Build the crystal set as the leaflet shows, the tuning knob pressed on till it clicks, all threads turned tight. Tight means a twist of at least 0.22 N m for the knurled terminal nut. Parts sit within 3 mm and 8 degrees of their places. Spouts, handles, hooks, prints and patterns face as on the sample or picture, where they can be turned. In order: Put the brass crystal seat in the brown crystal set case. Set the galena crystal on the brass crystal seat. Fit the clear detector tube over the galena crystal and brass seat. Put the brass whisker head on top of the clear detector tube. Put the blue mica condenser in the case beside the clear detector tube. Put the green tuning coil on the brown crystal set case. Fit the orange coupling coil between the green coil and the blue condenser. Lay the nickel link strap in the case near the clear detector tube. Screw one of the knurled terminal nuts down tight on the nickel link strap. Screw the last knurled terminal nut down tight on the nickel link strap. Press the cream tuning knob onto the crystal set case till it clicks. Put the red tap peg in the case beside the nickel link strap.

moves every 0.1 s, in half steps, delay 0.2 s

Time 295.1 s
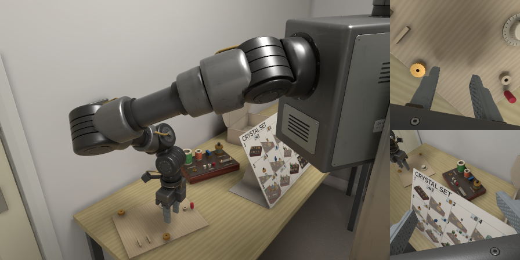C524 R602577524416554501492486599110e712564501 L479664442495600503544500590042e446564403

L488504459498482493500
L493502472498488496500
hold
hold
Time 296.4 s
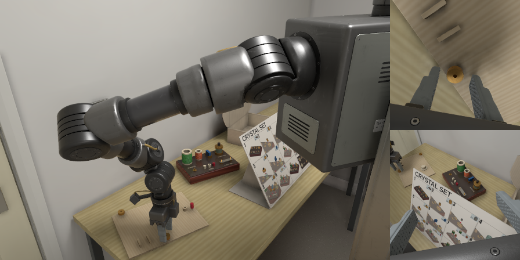C524 R602577524416554501492486599110e712564501 L476671430501600500527500596042e444562393

hold
hold
L500500500500500500474
hold
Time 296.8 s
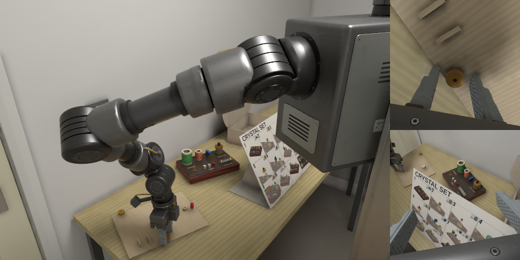C524 R602577524416554501492486599110e712564501 L476673430501600500527500596042e445563393

hold
hold
hold
hold
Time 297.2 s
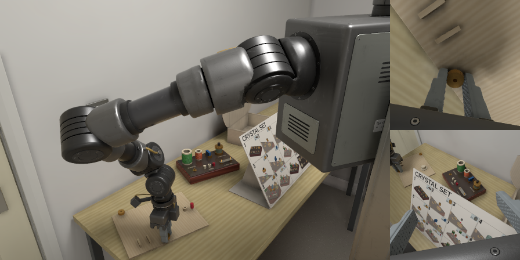C524 R602577524416554501492486599110e712564501 L476673430501600500527500596022e444563393

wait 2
L501496498
L500488500
L500478503
L501468508500502503500
L504462525501508506500
L505460544502516507500
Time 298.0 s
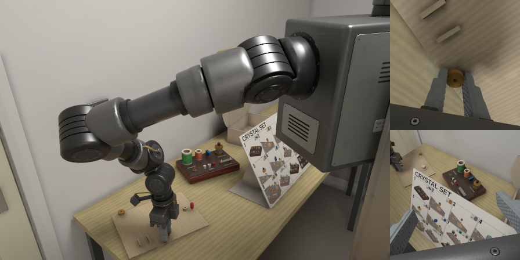C524 R602577524416554501492486599110e712564501 L476670430501600500527500596022e444562393

L509466564503522510500
L510474580504528511500
L515480594506534512500
L518480600506536512500
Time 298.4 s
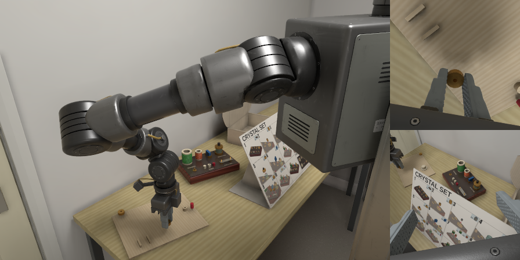C524 R602577524416554501492486599110e712564501 L477662440495600502538500592022e445562401

L524482602507536510500
L525482601506538509500
L529484599505538506500
L533486599504538505500e529504579
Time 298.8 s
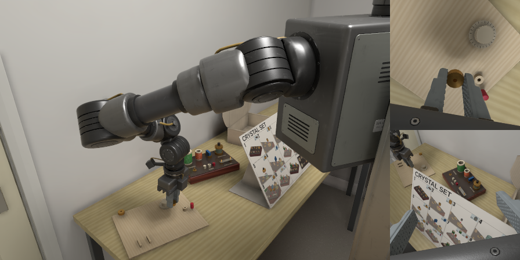C524 R602577524416554501492486599110e712564501 L480659458489599508557500582022e448565413

L537488597503538502500e532500578
L540488597502538501500
L544488592502538501500
L546490589500538500500
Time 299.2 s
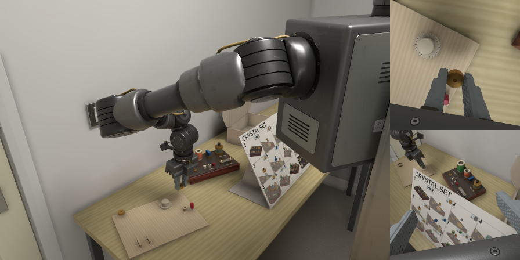C524 R602577524416554501492486599110e712564501 L488656480489598514579500561022e455566433

L547492585498540499500
L549494581498540499500
L553496577497538498500
L555498573494538498500
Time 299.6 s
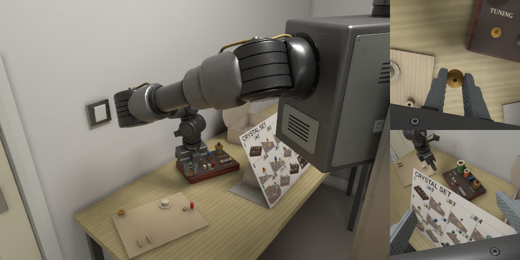C524 R602577524416554501492486599110e712564501 L496654496493599515592500540022e462566443

L556498569494538498500
L557500565493538500500
L557502560493536500500
L559504554490536500500
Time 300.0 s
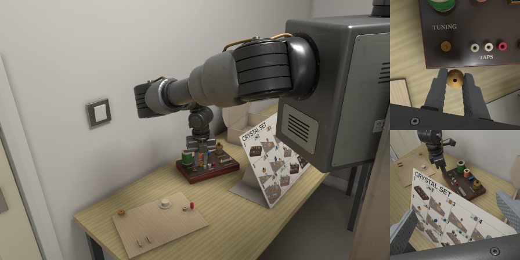C524 R602577524416554501492486599110e712564501 L507654511498599513599500514022e473565457

L559506549490536500500
L557508545490536503500
L548508536492532504500
L540506527493526502500
